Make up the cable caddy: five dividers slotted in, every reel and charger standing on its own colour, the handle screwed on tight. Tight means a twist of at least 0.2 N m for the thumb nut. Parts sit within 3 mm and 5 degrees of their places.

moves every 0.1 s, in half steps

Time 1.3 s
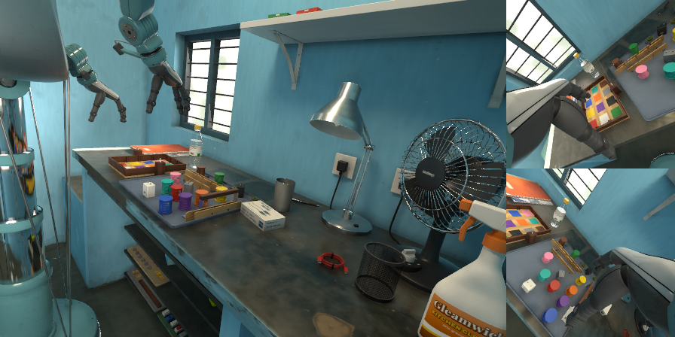C515 R440516445500600500556500583096t515488623i521606624m504606625e437414376 L370535496500600500444500417096t515512623i521394624m504394625e285493495

hold
Le504496514
Le511492536
Le517486549
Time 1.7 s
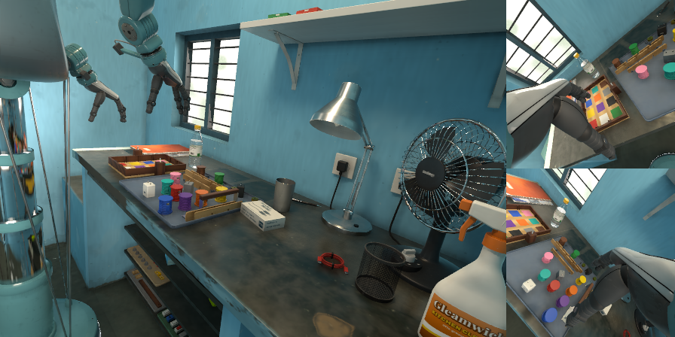C515 R440516445500600500556500583096t515488623i521606624m504606625e437414376 L370535495500600500444500417096t515512623i521394624m504394625e286492499

Le520482552
Le518484540
hold
hold
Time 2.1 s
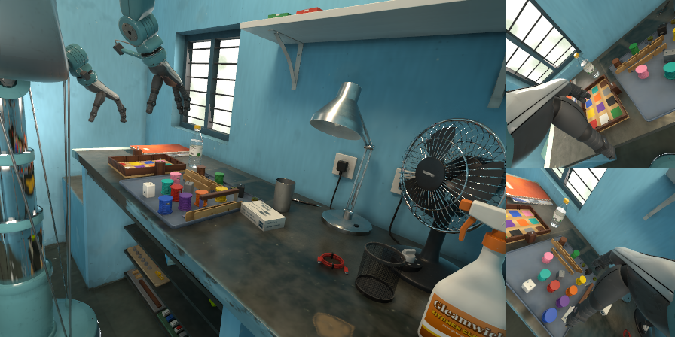C515 R440516445500600500556500583096t515488623i521606624m504606625e437414376 L370535496500600500444500417096t515512623i521394624m504394625e289489507

hold
hold
hold
B500498500
B499491499
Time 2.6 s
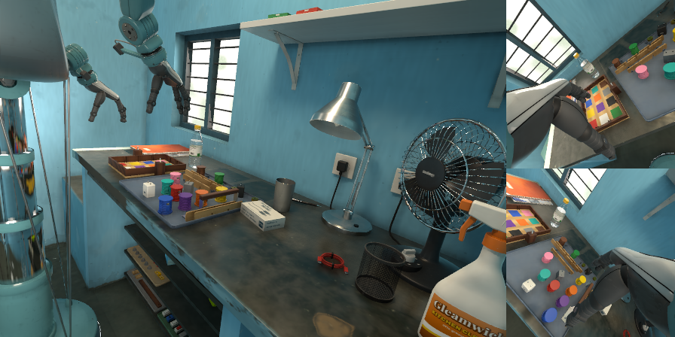C515 R440515445500600500556500583096t515488623i521606624m504606625e437414376 L370535495500600500444500417096t515512623i521394624m504394625e289489506

B497481498
B495471498
B494461498
B492453497
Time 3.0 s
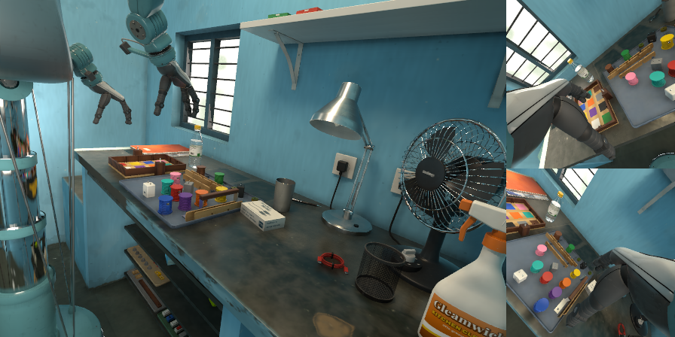C515 R451515434500600500557500582096t515488623i521606624m504606625e445414367 L381535485500600500443500418096t515512623i521394624m504394625e298489498

B491447496
B491442495
B490438495
B489435495
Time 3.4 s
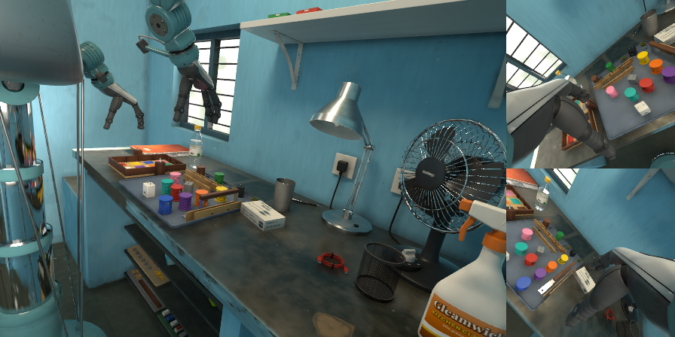C515 R470516414500600500558500582096t515488623i521606624m504606625e463414348 L401535466500600500442500418096t515512623i521394624m504394625e318489481

B489434495
B490435495
B490437495
B490441495
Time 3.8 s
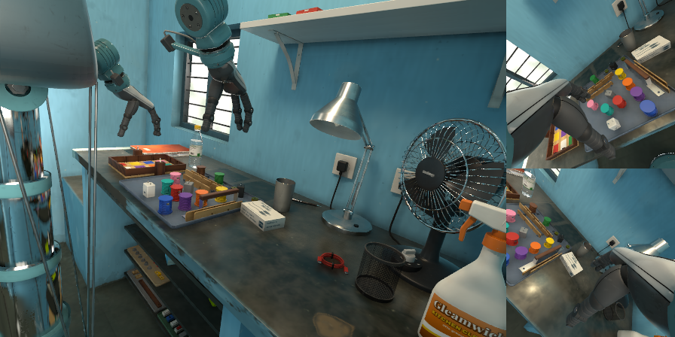C515 R491516391500600500559500581096t515488623i521606624m504606625e483414326 L423535444500600500441500419096t515512623i521394624m504394625e340489461

B491446496
B493452497
B494459497
B495468497
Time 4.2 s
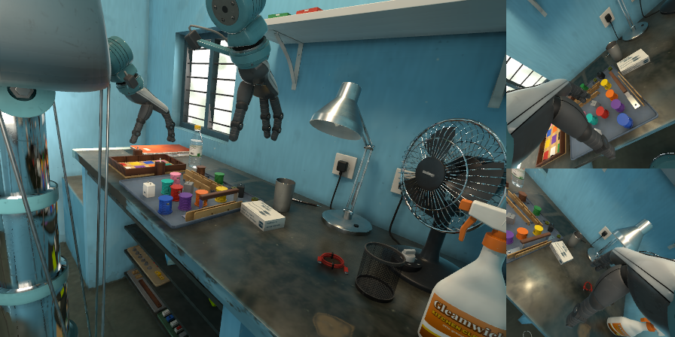C515 R506516375500600500560500580096t515488623i521606624m504606625e498414309 L438535429500600500440500420096t515512623i521394624m504394625e356489445

B496478498
B498487499
hold
hold
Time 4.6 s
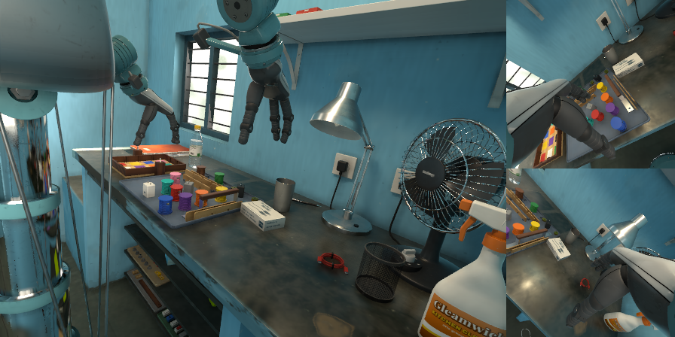C515 R509516372500600500560500580096t515488623i521606624m504606625e502414303 L441535426500600500440500420096t515512623i521394624m504394625e361489441

hold
hold
hold
R518518492 L517504519t500499500i500501500m500502500
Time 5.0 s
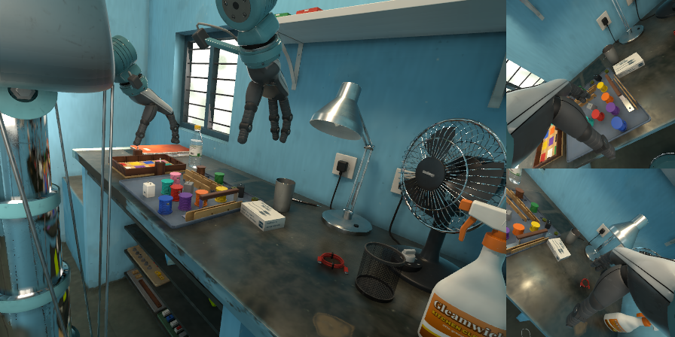C515 R509516372500600500560500580096t515488623i521606624m504606625e502414304 L441535426500600500440500420096t515512623i521394624m504394625e361489441

R535538489 L535510541500502500500t500493501i500507501m500507500
R546550486 L550514561500506500500t500489501i500512501m500512500
R552554484 L559516570500506500500t500485501i500514501m500512500
R555556481 L563518575500506500500t500487500i500512500m500512500e541474528
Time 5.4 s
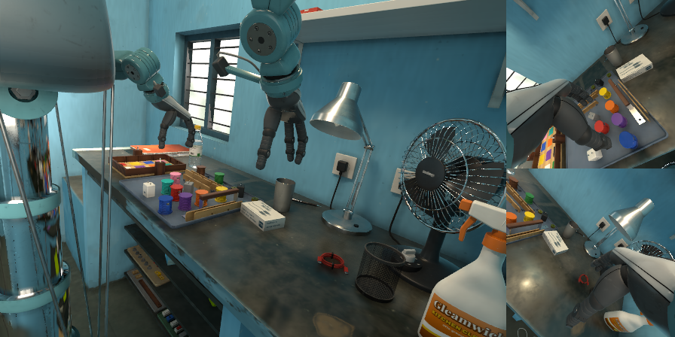C515 R519527368500600500560500580096t515488623i521606624m504606625e502421304 L452538439499600500437500422075t515498625i521409626m504407625e366487445

R554558479 L565518574499508498500t500488500i500511500m500512500e545470528
R555558481 L564516577499508498500t500487500i500510500m500512500
R554556483 L564516577499508498500t500487500i500511500m500512500
R546546485 L563518575501508497500t500489500i500512500m500512500e558456523
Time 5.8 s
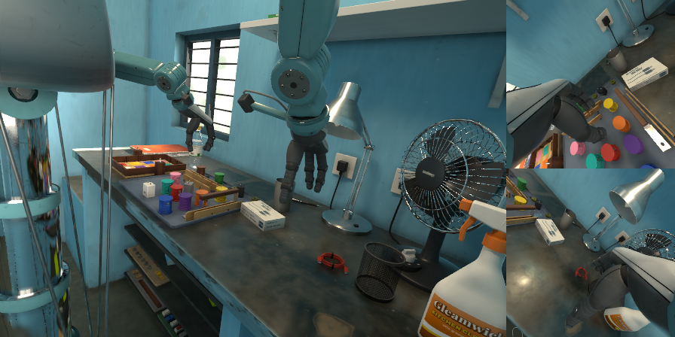C515 R530539364500600500560500580096t515488623i521606624m504606625e502431305 L466542456499600500433499426045t515483625i521423626m504423625e376480449

R534536487 L560516568502508499500t500491500i500512500m500512500e566444526
R519520494 L550512559t500493500i500506500m500505500e560446513
L537508545499502498500t500497500i500504500m500504500e548460501
L519504524t500501500m500501500e525478498
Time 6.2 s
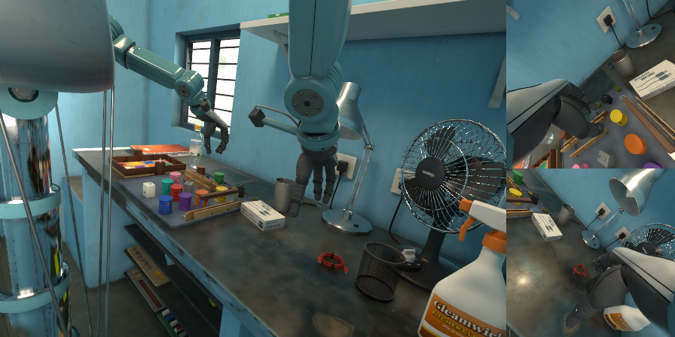C515 R534542363500600500560500580096t515488623i521606624m504606625e501436306 L475545467500600500431500428029t515475625i521432626m504431625e389469452

Lt500494498i500506498m500504499
R499500498 Lt500498500i500500499m500501500
Li500499500
Li500497501
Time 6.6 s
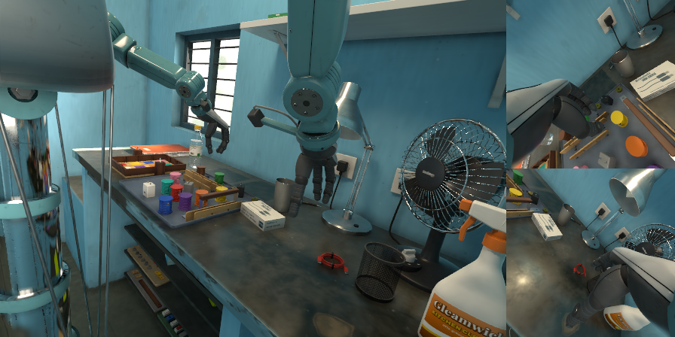C515 R534542363500600500560500580096t515488623i521606624m504606625e501436306 L475545467500600500431500428026t515474624i521433625m504433625e390469452

hold
hold
R499500503 L498500501
hold
R501500502
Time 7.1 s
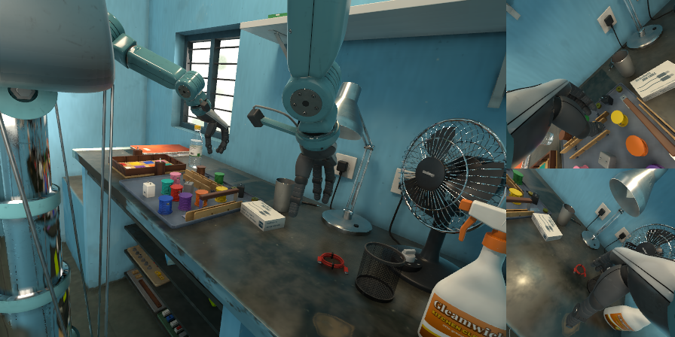C515 R534542363500600500560500580096t515488623i521606624m504606625e501436306 L475545467500600500431500428026t515474625i521432625m504433625e390469452

L500500500
hold
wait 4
R500498500e501500497 Le497508508
Re504498498
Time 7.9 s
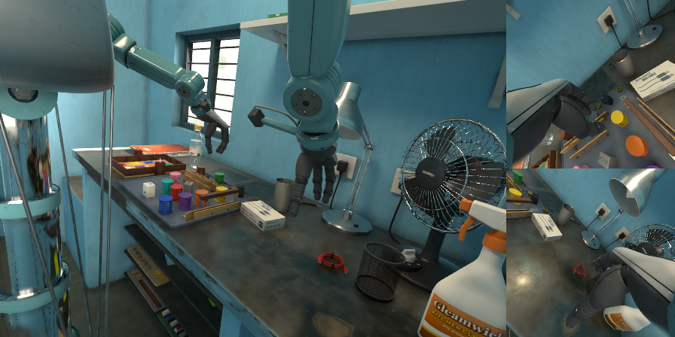C515 R534542363500600500560500580096t515488623i521606624m504606625e501436306 L475545467500600500431500428026t515474625i521432625m504433625e390469452

hold
Re501500497 Le496512511
Re502502495 L500498500e495518513
Re503502497 Le493522514
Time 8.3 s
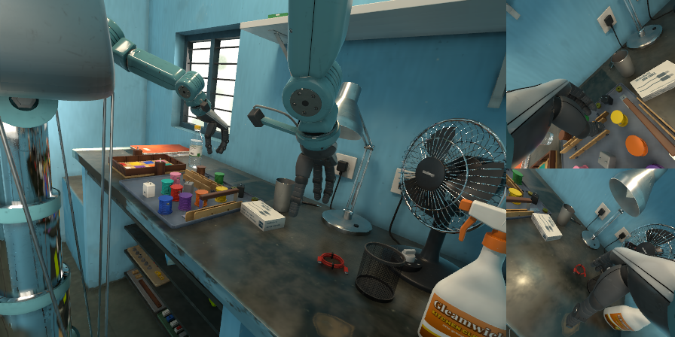C515 R534542363500600500560500580096t515488623i521606624m504606625e502436305 L475545467500600500431500428026t515474625i521432625m504433625e388473455

Re503500497 Le495520513
Re503500497 Le495522513
Re501502497 Le496522515
Re500500496 Le496524515
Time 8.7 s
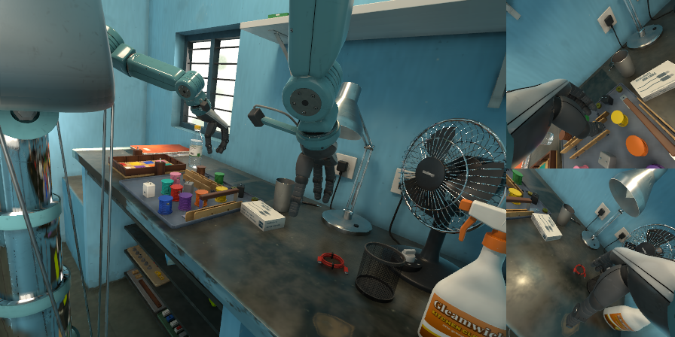C515 R534542363500600500560500580096t515488623i521606624m504606625e502436305 L475545467500600500431500428026t515474625i521432625m504433625e387477458

Re500502496 Le496526515
Re500500496 Le496526517
Re499500498 L501498502e496528517
Re499500498 Le498530516
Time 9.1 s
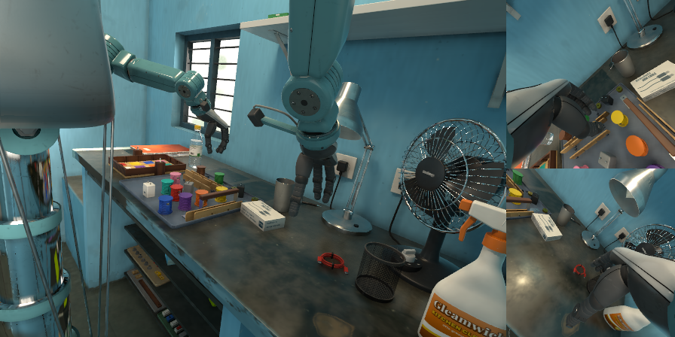C515 R534542363500600500560500580096t515488623i521606624m504606625e502437304 L475545467500600500431500428026t515474625i521432625m504433625e386483461

R500498500e497500499 Le498530516
Re496500500 Le498530516
Re496500500 Le500530515
Re494502502 Le502530514
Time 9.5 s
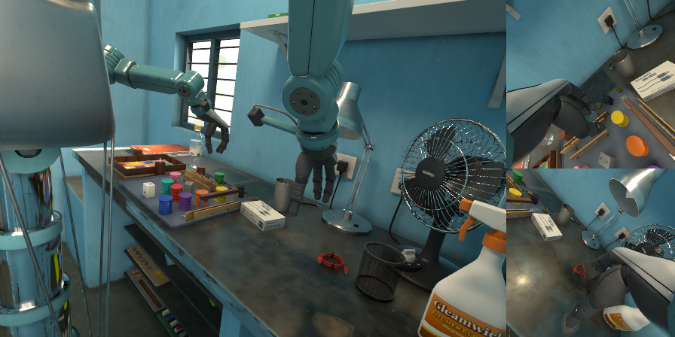C515 R534542363500600500560500580096t515488623i521606624m504606625e502437304 L475544467500600500431500428026t515474625i521432625m504433625e386489465

Re494500502 Le502530514
Re493500503 Le502530514
Re491502504 Le504528514
Re491502504 Le504528514
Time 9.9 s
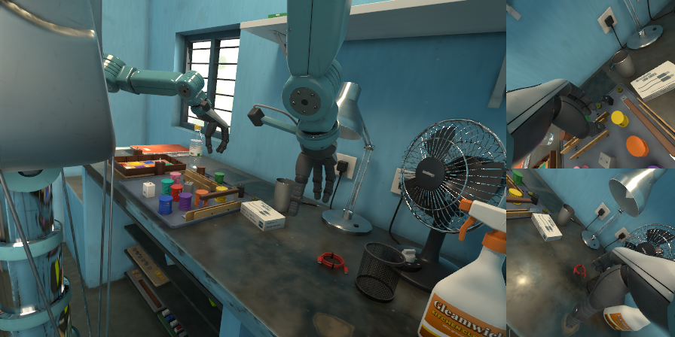C515 R534542363500600500560500580096t515488623i521606624m504606625e500437304 L475544467500600500431500428026t515474625i521432625m504433625e386496468

Re489502505 Le505528511
Re489502505 Le505528511
Re487502506 Le507526510
Re486502508 Le507526510
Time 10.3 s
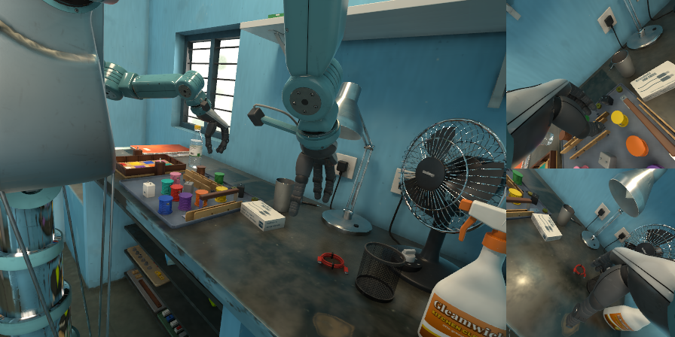C515 R534542363500600500560500580096t515488623i521606624m504606625e498437305 L475544467500600500431500428026t515474625i521432625m504433625e387502470

Re486502508 L500500500e507526510
Re483502507 Le507526510
Re483504507 Le509526511
Re482504508 Le509526511
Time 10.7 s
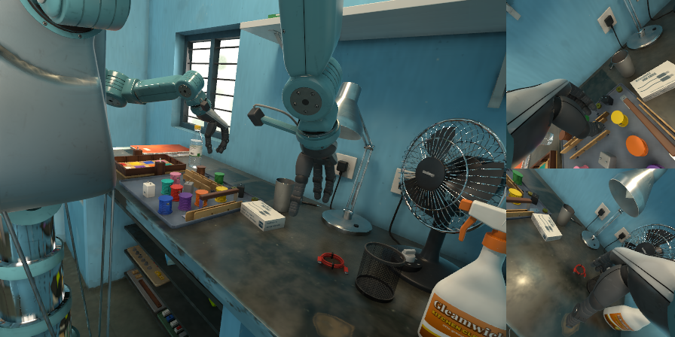C515 R534542363500600500560500580096t515488623i521606624m504606625e494438307 L475544467500600500431500428026t515474625i521432625m504433625e388507472

Re481504511 Le509526511
Re479506511 Le511526510
Re478508510 Le511526510
R500502500e478508510 Le510526509
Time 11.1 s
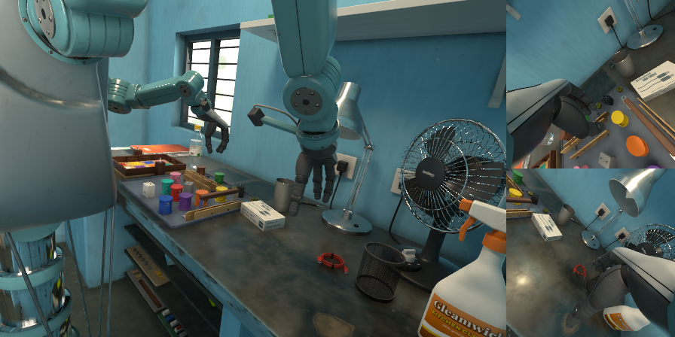C515 R534542363500600500560500580096t515488623i521606624m504606625e490439309 L475544467500600500431500428026t515474625i521432625m504433625e391513475

Re478508510 Le512524508
Re476510510 Le512524508
Re475510513 Le513524510
Re473512514 L500502500e513524510
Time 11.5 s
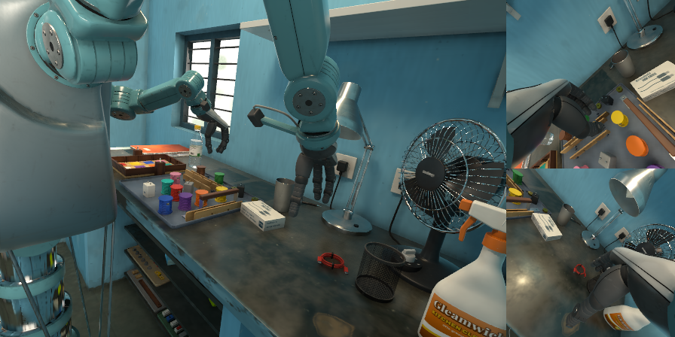C515 R534542363500600500560500580096t515488623i521606624m504606625e485441312 L475544467500600500431500428026t515474625i521432625m504433625e393518477

Re473514514 Le513524510
Re473514514 Le515522509
Re477512512 Le512518508
Re482512510 L500500500e511516504
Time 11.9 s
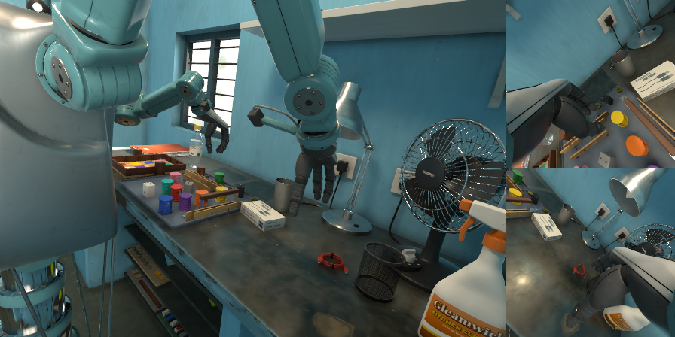C515 R534542363500600500560500580096t515488623i521606624m504606625e479444314 L475544467500600500431500428026t515474625i521432625m504433625e396523479

R500502500e486510508 Le508514503
Re486510508 Le508512503
Re488510507 L500502500e508512503
Re489510505 Le506510504
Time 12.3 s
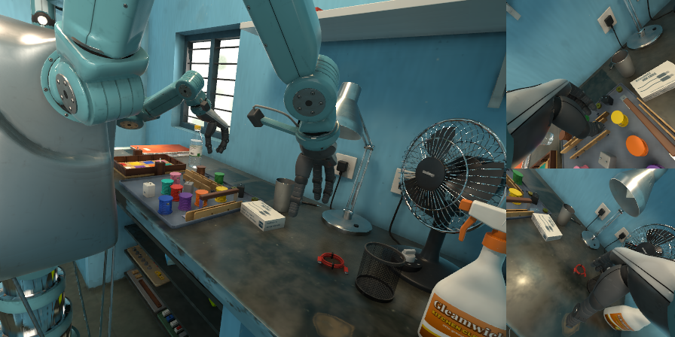C515 R534542363500600500560500580096t515488623i521606624m504606625e476446316 L475545467500600500431500428026t515474625i521432625m504433625e397526479

Re490514498 Le506508504
hold
Re494512492 Le503506501
L500502500
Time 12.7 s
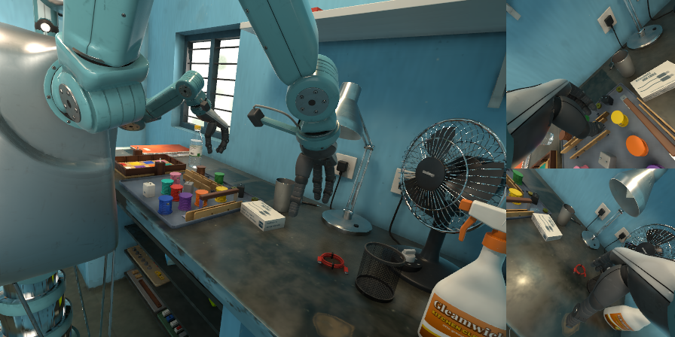C515 R534542363500600500560500580096t515488623i521606624m504606625e474448315 L475544467500600500431500428026t515474625i521432625m504433625e398527480

hold
hold
hold
L512502523e497482512
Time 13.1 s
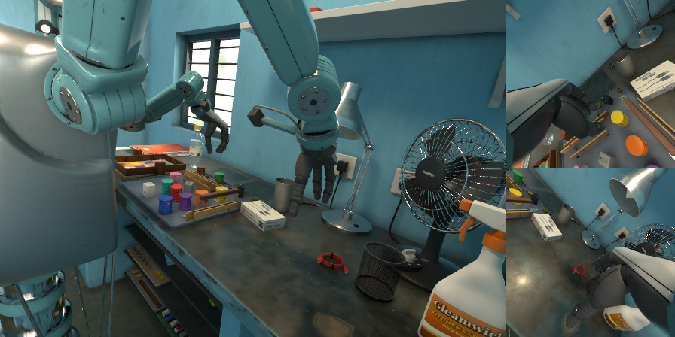C515 R534542363500600500560500580096t515488623i521606624m504606625e474449315 L475545467500600500430500428026t515474625i521432625m504433625e398527480

L524502546e493458523
L536504567e495456518
L542512578e501474506
L540536572
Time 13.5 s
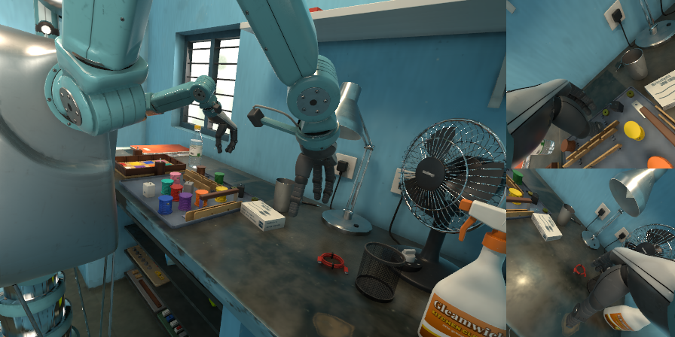C515 R534542363500600500560500580096t515488623i521606624m504606625e474449315 L483547482500600500431500428026t515474625i521432625m504433625e398520483

L533560560
L521582539
L510594518
L502600504
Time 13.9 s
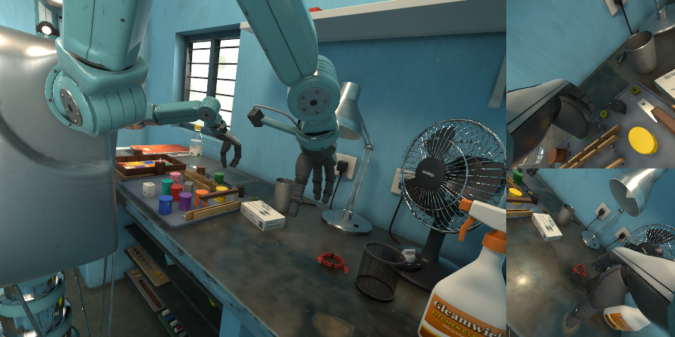C515 R534542363500600500560500580096t515488623i521606624m504606625e474449315 L487564489500600500431500428026t515474625i521432625m504433625e398526481

L500594500
L500578500e494532492
L500558500
L498532501
